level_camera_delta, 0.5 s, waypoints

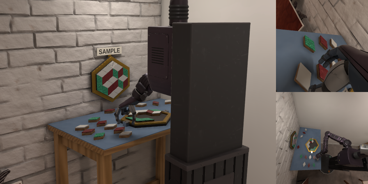R -53 431 1387, -1 100 -1, -98 -1 22, 48, tips 12 9 105, 20 70 106, 5 69 105, -9 34 55, -18 33 50. Base. Camera 494, 0 21 98, 100 0 0

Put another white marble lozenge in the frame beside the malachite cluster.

R498524483500516498500t500500500i500500500m500500500r500500500l500500500 B500500501
